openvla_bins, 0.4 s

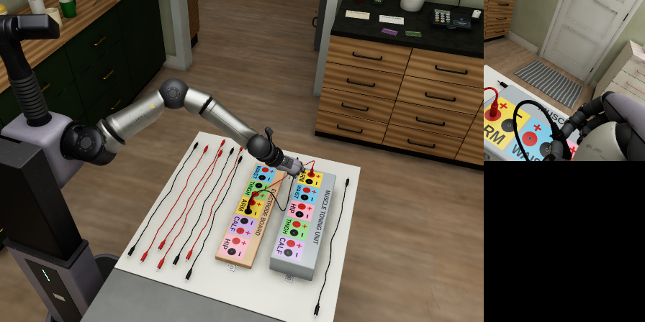R 172 36 1405, 15 40 90, 94 22 -26, 2, tips 17 28 90, 16 47 91, 6 38 52, -9 37 46. Base. Camera 1185, 1 -72 -69

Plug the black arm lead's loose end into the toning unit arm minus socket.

158 102 157 181 144 119 0 128 129 128 128 129 128 128 128 128 128 128 128 128 128 128
